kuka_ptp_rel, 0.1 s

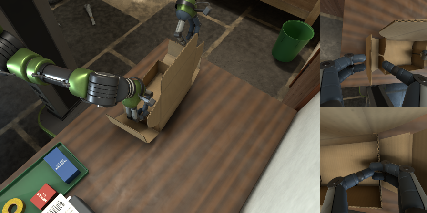R joints -8 6 93 43 -81 93, 553 -73 58, 25 9 -97, 2 -100 -8, 0, tips 0 -8 127, 12 1 127, -12 2 127. L joints 17 9 101 60 -105 84, 551 215 147, 28 -27 -92, -8 -96 26, 32, tips 0 25 130, 12 -24 131, -12 -24 131. Torso joints 653. Base. Camera 799 -376 745, -27 44 -86, 85 53 1

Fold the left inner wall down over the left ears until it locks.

L: PTP_REL {A1 1.23, A2 0.92, A3 -2.39, A4 1.19, A5 -1.06, A6 -0.74}
L: GRIP(39.8)
L: SET_thumb({thumb_x 0.0, thumb_y 1.3, thumb_z 0.0})
L: SET_index({index_x 0.0, index_y -1.3, index_z 0.0})
L: SET_middle({middle_x 0.0, middle_y -1.3, middle_z 0.0})
